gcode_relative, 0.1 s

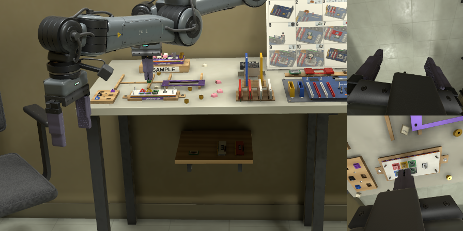R 311 -86 73, 0 0 -100, -96 -27 0, 3. L 166 627 169, 0 0 -100, 0 -100 0, 94. Base. Camera -470 1595 616, 36 -87 -35, -93 -37 -5

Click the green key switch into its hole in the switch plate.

T1 G91 G1 X-3.6 Y-1.2 Z-5.0 A0.0 B0.0 C0.0 S0.0
